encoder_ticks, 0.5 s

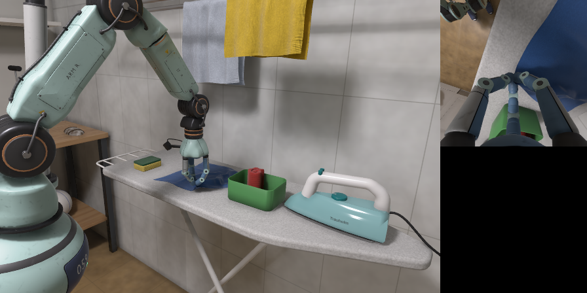R joints -36 26 111 -7 37 -2, 360 268 924, 0 0 -100, 73 68 0, 0, tips 0 -7 147, 5 3 146, -9 4 147. Torso joints 288. Camera 339 -688 1329, 10 95 -29, 99 -11 1
1642,2348,3316,1968,2466,2024,0,0,-7,147,5,3,146,-9,4,147,288

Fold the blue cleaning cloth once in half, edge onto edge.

1600,2322,3312,1972,2504,2067,39,0,22,126,-28,-16,114,26,-15,116,288
